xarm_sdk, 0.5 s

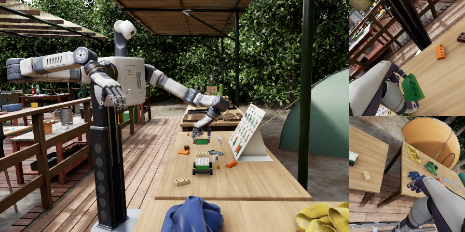R 359 -450 357, 0 0 -100, 100 0 0, 96, tips 15 -12 123, 21 106 124, 4 106 125, -13 107 122, -28 104 102. L 507 59 119, 0 -1 -100, 93 37 0, 39, tips 16 -9 125, 15 -82 125, 6 -45 63, -10 -43 56, -22 -42 51. Base. Camera 1059 -1228 468, -48 87 -15, 88 48 -4
right.set_servo_cartesian([359.0, -450.1, 356.6, 180.0, 0.1, 90.0])
right.set_gripper_position(850)
right.move_thumb(15.0, -12.0, 123.1)
right.move_index(21.1, 105.6, 124.2)
right.move_middle(4.0, 106.3, 125.3)
right.move_ring(-12.5, 106.7, 121.6)
right.move_little(-28.1, 104.4, 102.2)
left.set_servo_cartesian([507.0, 58.9, 119.0, 179.9, 0.4, 111.7])
left.set_gripper_position(349)
left.move_thumb(15.9, -8.9, 124.6)
left.move_index(15.3, -81.6, 125.3)
left.move_middle(6.3, -45.1, 62.5)
left.move_ring(-9.7, -43.0, 55.7)
left.move_little(-22.0, -41.9, 51.1)
base.move(0.0, 0.0, 0.0)

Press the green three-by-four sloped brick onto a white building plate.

right.set_servo_cartesian([359.0, -450.4, 356.3, 180.0, 0.0, 90.0])
left.set_servo_cartesian([507.2, 58.8, 119.0, 179.9, 0.3, 111.7])
left.set_gripper_position(212)
left.move_thumb(16.7, -31.0, 122.5)
left.move_index(17.0, -60.9, 122.3)
left.move_middle(6.4, -44.4, 63.0)
left.move_ring(-9.8, -43.2, 55.5)
left.move_little(-21.5, -41.5, 51.0)
base.move(53.1, -123.7, 0.0)
